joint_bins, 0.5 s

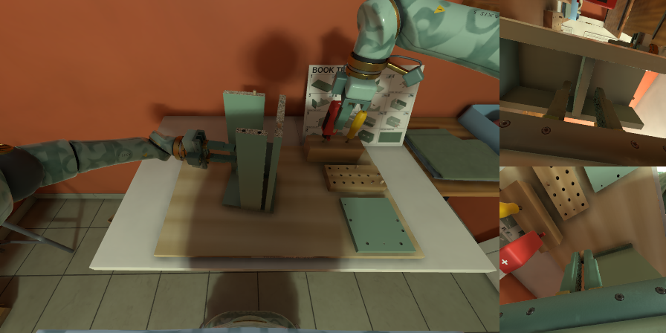R joints 109 40 -93 89 -120 115 -63, 532 -220 268, 1 0 -100, -96 26 -1, 6. L joints 82 34 -107 70 -9 75 125, 511 52 179, -15 -99 1, -1 1 100, 35. Torso joints 324. Base. Head 0 50. Camera 149 0 556, 64 0 -77, 0 -100 0

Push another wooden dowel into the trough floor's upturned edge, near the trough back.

157 76 133 95 140 156 135 0 128 128 128 128 128 128 128 80 128 128 128 128 128 128
